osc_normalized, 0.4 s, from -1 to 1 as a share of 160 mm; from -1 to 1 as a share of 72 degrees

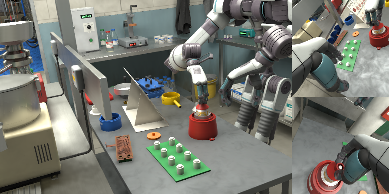R 506 182 189, -3 2 -100, 42 91 1, 20, tips 22 35 153, 34 74 154, 9 76 154. L 568 540 304, 1 0 -100, -65 76 -1, 69, tips 21 -13 153, 34 -102 155, 9 -103 155. Base. Camera 1266 1349 716, -35 -88 -34, -91 40 -9

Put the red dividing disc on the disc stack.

[-0.002, 0.002, -0.096, 0.000, 0.000, 0.000, 0.92, 0.000, 0.000, 0.000, 0.000, 0.000, 0.000, 0.000, 0.000, 0.000, 0.000, 0.000, 0.000, 0.000, 0.000, 0.000, -0.17, 0.000, 0.000, 0.000, 0.000, 0.000, 0.000, 0.000, 0.000, 0.000, 0.000, 0.000, 0.000]
